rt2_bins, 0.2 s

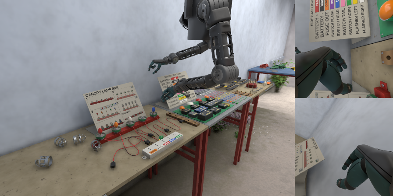R 319 -273 327, 57 10 -81, 80 15 58, 16, tips 15 25 125, 15 69 126, 7 44 74, -10 40 66. L 245 -83 139, 74 -2 -67, 1 100 -2, 42, tips 15 -18 124, 24 -75 125, 6 -75 125, -10 -41 66. Base. Camera 419 1183 588, -4 -95 -32, -100 5 -2

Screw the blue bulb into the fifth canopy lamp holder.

0 128 128 128 128 128 128 212 128 128 128 128 128 128 128 128 128 128 128 128 131 130 129 129 137 143 142 128 128 128 128 128 128 128 128 128 128 128 128 128 128 128
